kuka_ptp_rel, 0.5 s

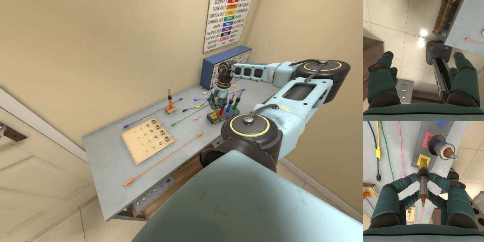R joints 67 112 -86 95 -77 73 -12, 270 -596 133, 1 10 -99, -99 13 0, 16, tips 18 -16 130, 19 16 131, -19 5 127, -19 -5 127. L joints 136 67 -115 117 -67 98 -41, 391 268 328, 0 0 -100, 0 -100 0, 112, tips 19 66 131, 19 -66 131, -19 -66 131, -19 66 131. Torso joints 723. Base. Head -52 50. Camera 100 -62 619, 40 -51 -76, -78 -62 0

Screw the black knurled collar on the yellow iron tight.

R: PTP_REL {A1 -4.08, A2 0.84, A3 2.22, A4 0.90, A5 -1.14, A6 -6.83, A7 59.47}
R: GRIP(1.6)
R: SET_thumb({thumb_x -0.2, thumb_y -4.0, thumb_z 2.0})
R: SET_index({index_x 0.0, index_y 5.3, index_z 4.2})
R: SET_middle({middle_x 0.0, middle_y 5.4, middle_z 3.6})
R: SET_ring({ring_x 0.0, ring_y -5.0, ring_z 3.5})
